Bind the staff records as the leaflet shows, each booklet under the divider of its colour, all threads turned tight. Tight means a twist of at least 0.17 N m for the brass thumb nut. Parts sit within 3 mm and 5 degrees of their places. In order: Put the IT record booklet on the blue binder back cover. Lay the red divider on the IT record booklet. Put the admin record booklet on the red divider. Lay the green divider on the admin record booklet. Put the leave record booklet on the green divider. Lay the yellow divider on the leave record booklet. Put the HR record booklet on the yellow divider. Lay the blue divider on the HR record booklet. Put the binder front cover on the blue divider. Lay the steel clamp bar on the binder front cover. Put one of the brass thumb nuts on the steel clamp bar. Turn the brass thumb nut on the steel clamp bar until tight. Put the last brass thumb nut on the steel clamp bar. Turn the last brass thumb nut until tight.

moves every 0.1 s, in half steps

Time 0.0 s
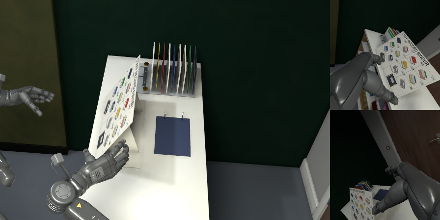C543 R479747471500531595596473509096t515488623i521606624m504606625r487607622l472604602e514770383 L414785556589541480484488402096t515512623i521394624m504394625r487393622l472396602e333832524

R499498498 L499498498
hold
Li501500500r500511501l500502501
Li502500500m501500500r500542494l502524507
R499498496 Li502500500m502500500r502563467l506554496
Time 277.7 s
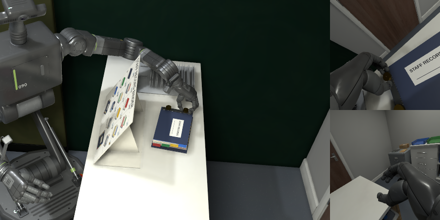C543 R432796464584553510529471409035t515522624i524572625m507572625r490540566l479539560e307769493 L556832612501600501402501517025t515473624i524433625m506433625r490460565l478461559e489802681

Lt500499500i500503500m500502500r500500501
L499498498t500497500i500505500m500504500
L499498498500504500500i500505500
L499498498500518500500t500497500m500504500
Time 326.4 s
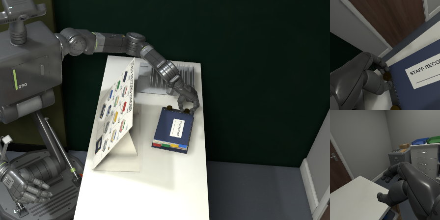C543 R431796464584553510529471409035t515522624i524572625m507572625r490540566l479539560e307769493 L557832612500600500400500508026t515474624i523433626m507433625r490458564l478460558e492795682

Lr500501501l500501501
hold
Lr500501501
Lt500495500i500506500m500505500
hold
L499498498t500495500i500507500m500505500l501500500
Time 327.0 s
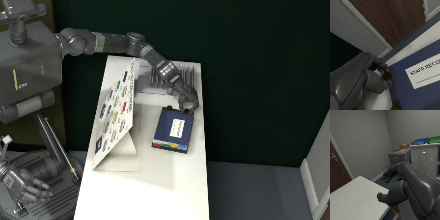C543 R432796464584553510529471409035t515522624i524572625m507572625r490540566l479539560e307769493 L557832612500600500400500508020t515471625i524436626m507437626r490460566l478461559e492795682

Lt500501500i500502499
L499498498500514500500t501489497i499507498m499505498r500500499l501500499
L497498500500534500500t502476491i498512495m499510495r500500497l500500497
L497498500500552500500t503468487i498517494m499514493l501500497
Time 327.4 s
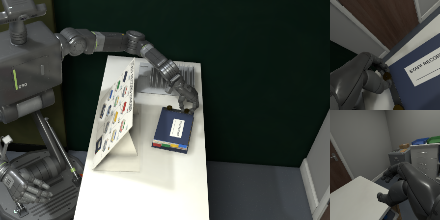C543 R432796464584553510529471409035t515522624i524572625m507572625r490540566l479539560e307769493 L557832612500600500402500522016t516469624i524438626m506439625r490460564l479461558e491794683

L498496501500558500500r500500497
L500496500500560500500i497517494r500500497l501499497
L500496500499558498500
L499496498499560498500r500500497l500500498
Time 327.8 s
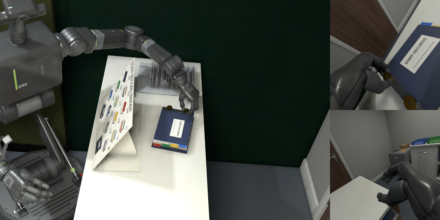C543 R431796464584553510529471409035t515522624i524572625m507572625r490540566l479539560e307769493 L557832612500600500418500557014t516468624i524439626m505439625r490460560l479460554e489790688

L499496498499560498500r500499497l500500498
L500496500500560500500
L499496498500558500500
L499496498502556499500t501471488r500499498l500499499
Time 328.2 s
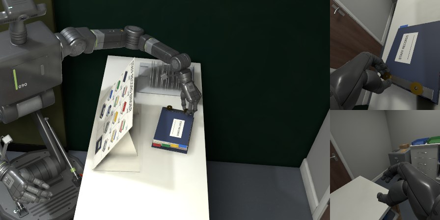C543 R432796464584553510529471409035t515522624i524572625m507572625r490540566l479539560e307769493 L557832612500600500446500584014t517468624i524439626m505440625r490459558l479460553e490790687

L499496498502554499500
L499496498500554500500
L499496498500550500500t500471488r499499499l500499499
L499496498499550498500
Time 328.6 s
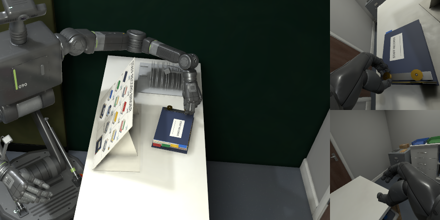C543 R432796464584553510529471409035t515522624i524572625m507572625r490540566l479539560e307769493 L557832612500600500477500597014t517468624i524439626m505440625r490458556l478459551e493791682

L497496500499548498500
L497496500500548500500
L497496500502548499500
L497496500502550499500
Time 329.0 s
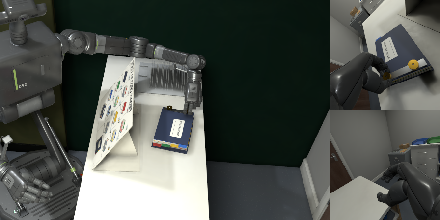C543 R432796464584553510529471409035t515522624i524572625m507572625r490540566l479539560e307769493 L557832612500600499509501600014t517468624i524439626m505440625r490458556l478458551e496794674

L497496500502552499500
L497496500500542500500
hold
L496496498500508500500t499471488r500499500
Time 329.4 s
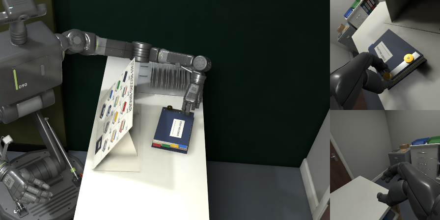C543 R432796464584553510529471409035t515522624i524572625m507572625r490540566l479539560e307769493 L557832612500600499532501595014t517468624i524439626m505440625r490458556l478458551e500795666

hold
hold
Lt499478491i498513495m500509496
L496496501502496499500t499492498i499504499m500503499
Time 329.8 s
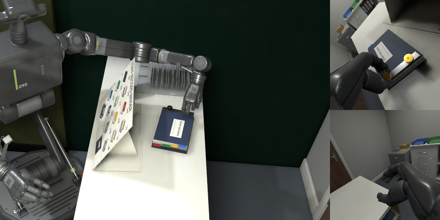C543 R432796464584553510529471409035t515522624i524572625m507572625r490540566l479539560e307769493 L557832612500600499532501595015t516469624i524439625m505440625r490457556l478458551e500795665

L496496501500480500500t500501500i500499500m500499500
L498496501500460500500t500501500i500498500
L498498501500442500500t500501500i500498500m500498500
L497498502502432499500t500501500i500498500m500498500
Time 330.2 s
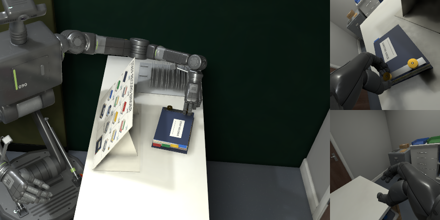C543 R432796464584553510529471409035t515522624i524572625m507572625r490540566l479539560e307769493 L557832612500600500510500599020t516472624i524436626m505438625r490457556l478458551e497795672

L497498502500432500500t500503500i499496500m500495500r500501501l500501501
L497496500499436498500m501495500r500500503l500500503
L499496498499438498500r500502505l500501503
L497498500500438500500t499500500m501499500r500501503l501502506
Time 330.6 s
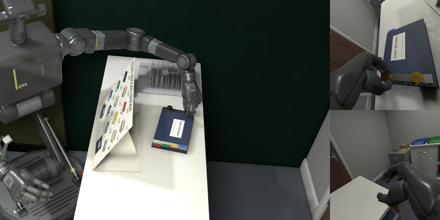C543 R432796464584553510529471409035t515522624i524572625m507572625r490540566l479539560e307769493 L557832612501600500462500593027t516474624i523432626m506432625r490459560l478459554e492790684

L497498500498434501500r500502504
L499498498500430500500r500502503l500500503
L499498498500426500500r500501503l500500502
L499496498500422500500r500500502
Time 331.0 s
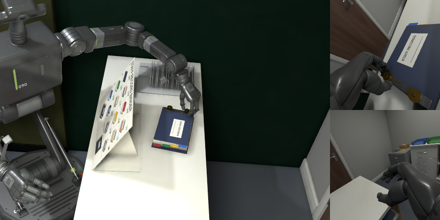C543 R431796464584553510529471409035t515522624i524572625m507572625r490540566l479539560e307769493 L557832612500600500425500566027t515474624i523432626m506432625r490461564l478461559e490785689

L497498500498422501500i500501500
L498498501500424500500r500499502l501500501
L498498501500424500500e514524472
L501498502500426500500
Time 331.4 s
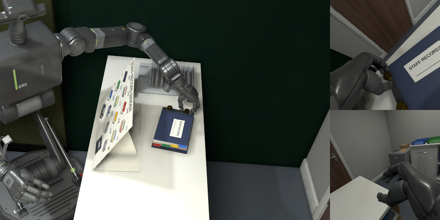C543 R431796464584553510529471409035t515522624i524572625m507572625r490540566l479539560e307769493 L557832612500600500402500521026t515474624i523433626m506432625r490460566l479461560e492785686

L499498498499450498500
L499496498500476500500
hold
L498498501
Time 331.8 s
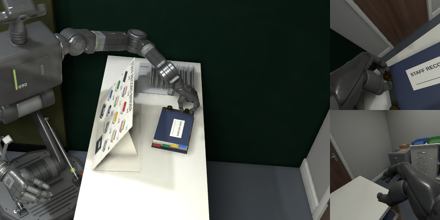C543 R432796464584553510529471409035t515522624i524572625m507572625r490540566l479539560e307769493 L557832612500600500400500504026t515474624i523433626m506432625r490460566l479461560e493791682

hold
Lt500495500i500506500m500505500
Lm500510500
Lt500495500i500507499m500505500
L500498500500502500500t500500499i500502499
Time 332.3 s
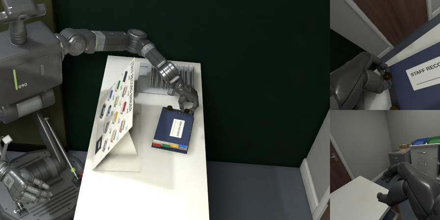C543 R432796464584553510529471409035t515522624i524572625m507572625r490540566l479539560e307769493 L557832612500600500400500504019t515471625i524437626m506438626r490460566l479461560e493791682

L497498500500512500500t501488497i499508498m500504498r500500499l500500499
L497498500500532500500t502477492i498513496m500510496r500500497l500500497
L497498500500548500500t504468487i497517494m499513494
L498498501500554500500r500500497l501500497
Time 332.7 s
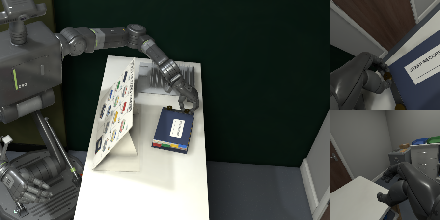C543 R432796464584553510529471409035t515522624i524572625m507572625r490540566l479539560e307769493 L557832612500600500404500526015t516469624i524437626m505440625r490460563l479461557e492786685

L499498498499554498500i497519493m500512494r500500497l501499497
L499498498499554498500t501470488
L499498498500554500500r500500497l500500498
L497498500500556500500l500500498
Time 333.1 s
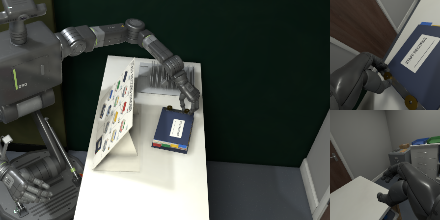C543 R432796464584553510529471409035t515522624i524572625m507572625r490540566l479539560e307769493 L557832612500600500419500558015t517469624i524437626m506440624r490460560l479460554e490782689

L496498498500556500500r500499497l500500498
L496498498500556500500
L496498498500554500500r500499498l500499498
L496498498500552500500
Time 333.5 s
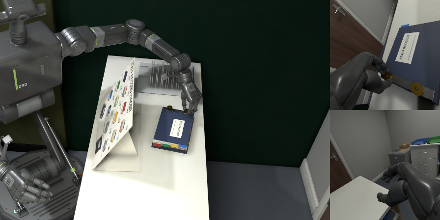C543 R432796464584553510529471409035t515522624i524572625m507572625r490540566l479539560e307769493 L557832612500600500441500581015t517469624i524437626m506440624r490459557l479460552e491782688

L496498498500548500500
L497498500500546500500t499470487r500499499l500499499
L497498500500544500500
L496498498502544499500
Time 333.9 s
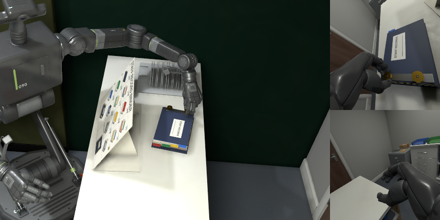C543 R432796464584553510529471409035t515522624i524572625m507572625r490540566l479539560e307769493 L557832612500600499472501596015t517469624i524437626m506440624r490458556l478458551e493786685

L496498498502546499500
L494498499500546500500
L494498499500540500500
L494496499500530500500
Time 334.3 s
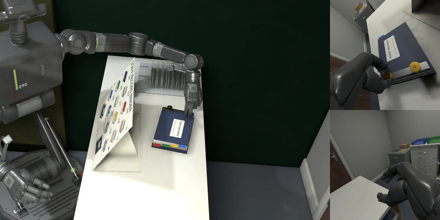C543 R432796464584553510529471409035t515522624i524572625m507572625r490540566l479539560e307769493 L557832612500600499499501600015t516469624i524438626m506440624r490458556l478458551e495792678

L496496501503522500500
L496496501501516502500
L497498500500516500500
L497498500500516500500
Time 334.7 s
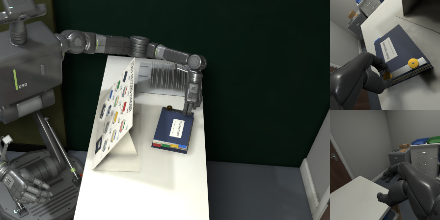C543 R432796464584553510529471409035t515522624i524572625m507572625r490540566l479539560e307769493 L557832611500600499510501600015t517469624i524438626m506440624r490458556l478458551e497793673

L496498501502522499500
L496498501502534499500t499470487m499511495r499499500
L497496500500536500500
L497496500500524500500
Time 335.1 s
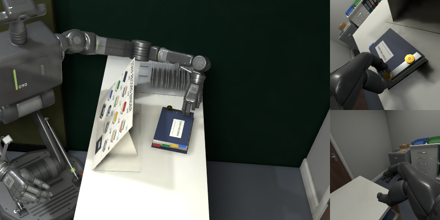C543 R432796464584553510529471409035t515522624i524572625m507572625r490540566l479539560e307769493 L557832611500600499530501595014t517468624i524438626m506440624r490457556l478458551e500794667

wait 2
Lt498471488
Lt498478491i498514495m500508496
Lt499492498i499505499m500503499
L497498500500496500500t500501500i500499500m500499500
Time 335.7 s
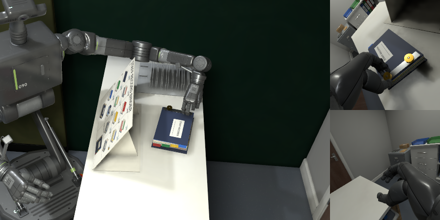C543 R432796464584553510529471409035t515522624i524572625m507572625r490540566l479539560e307769493 L557832612500600499532501595015t517469624i525438626m505440625r490457556l478458551e500794666

L497498500500482500500t500501500i499498500
L498498501502464499500t500501500i499498500m500498500
L497498502502446499500t500501500i500498500m500497500
L497496502500438500500t499503499i500495499m500495500r500501501l500501501
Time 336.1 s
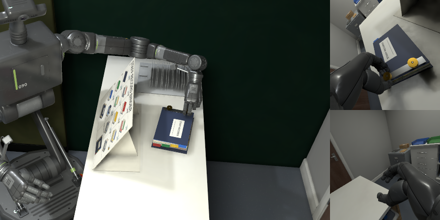C543 R432796464584553510529471409035t515522624i524572625m507572625r490540566l479539560e307769493 L557832612500600501506499600021t517472624i524435626m505437625r490457556l478458551e497793673

L498496501498440501500i500496499m501495500r500500503e476466565
L500496500499446498500t499502500i499498500r500501504l501502505
L500498500499450498500r501503505l501501503
L497496500500450500500t499500501i500501500r500502506l501501506
